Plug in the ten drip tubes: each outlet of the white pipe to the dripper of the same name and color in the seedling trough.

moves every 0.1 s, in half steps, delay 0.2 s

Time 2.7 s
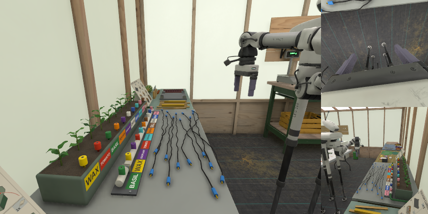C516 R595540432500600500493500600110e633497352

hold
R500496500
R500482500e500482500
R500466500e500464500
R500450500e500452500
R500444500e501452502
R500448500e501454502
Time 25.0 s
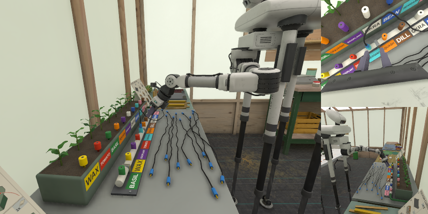C516 R481570452446582521536500593031e589518397

R514492567496466478500
R514496567496466478500
R513498568498466477500
R513500568500466477500
R511500569500466477500e420482555
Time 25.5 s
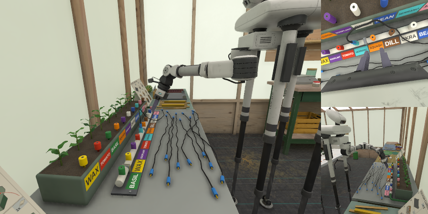C516 R485568469460592503507500600031e569508405

R511502569501466478500e425486558
R511502569502466478500e435492554
R511506570505466479500e438504557
R511506569507466478500e446506554
R511506569507466478500e451510552
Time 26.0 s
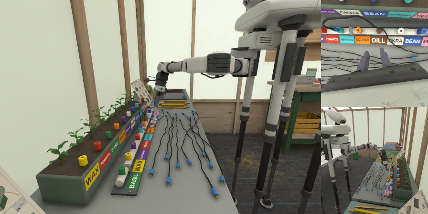C516 R488568485478597495480500598031e554506417

R511506569509466479500e457514550
R509506571510466481500e459516551
R509508569510466481500e467520544
R509508569512468481500e472522540
R509510569515468482500e475528537
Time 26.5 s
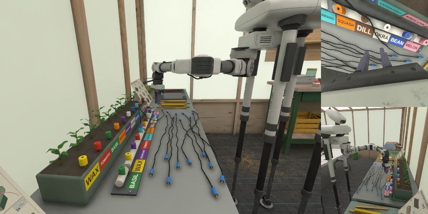C516 R490570503497600499451500587031e542509430

R509510571515466484500e478524534
R511512570515466484500
R511516569516466486500
R509514569519466487500
R509514569519468489500
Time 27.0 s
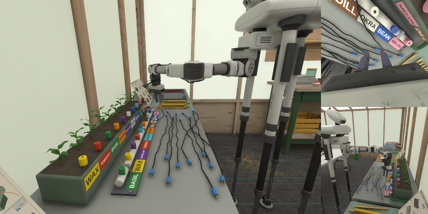C516 R492572521512598512428500569031e535515440

R509514569519468489500e497532514
R509518569519466489500e497530514
R509520569520466490500e500536511
R508522567522466492500e504542505
R508522567523468493500
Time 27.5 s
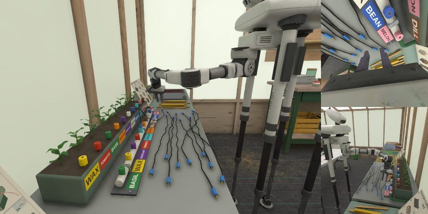C516 R494576539517593533411500545031e533523445

R509524565523468493500
R509528565522466496500
R509534563523466498516
R507540559523466500500e515548499
R506544551523468500500
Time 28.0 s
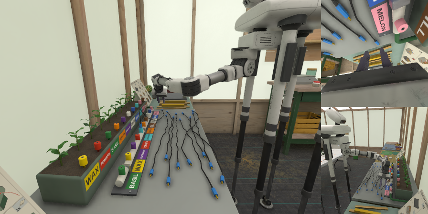C516 R496582556509584554401500516031e535535447

R505544537520472501500
R503540525518476502500
R502530512511484502500
R502518506507490502500
R500508500
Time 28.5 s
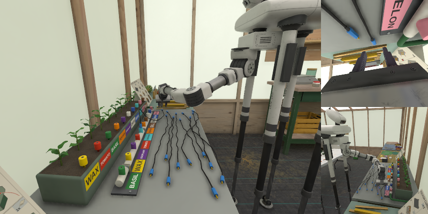C516 R497593568493573568401500490047e539548447

hold
hold
R500500500
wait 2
R495506504501498497479e496496506
R492512507
R494520507
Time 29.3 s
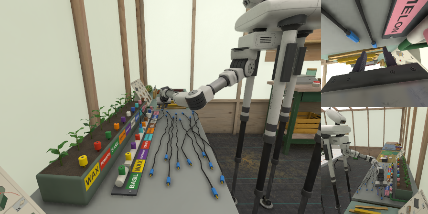C516 R497595568489570570401500485047e541551446

R497526503
R500524500
R500516500
R500508500
R500504500
